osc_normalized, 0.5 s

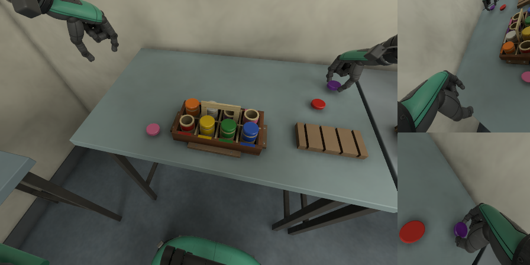R 719 -283 27, -1 0 -100, 86 50 0, 21, tips 15 22 124, 15 70 125, 7 44 70, -10 40 63, -21 40 56. L 520 379 188, 10 15 -98, -81 58 1, 30, tips 15 -16 125, 15 -78 126, 7 -44 74, -10 -41 66, -21 -39 60. Base. Camera 159 20 428, 55 18 -81, 24 -97 -5

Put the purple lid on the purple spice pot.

[-0.333, 0.483, 0.214, 0.009, -0.004, 0.249, 0.88, 0.000, 0.000, 0.000, -0.001, -0.006, -0.001, 0.000, 0.000, -0.026, 0.001, -0.001, -0.019, 0.000, 0.007, -0.019, 0.000, 0.000, 0.000, 0.000, 0.000, 0.000, 0.35, 0.000, 0.000, 0.000, 0.000, 0.000, 0.000, 0.000, 0.000, 0.000, 0.000, 0.000, 0.000, 0.000, 0.000, 0.000, 0.000, 0.000, 0.000]
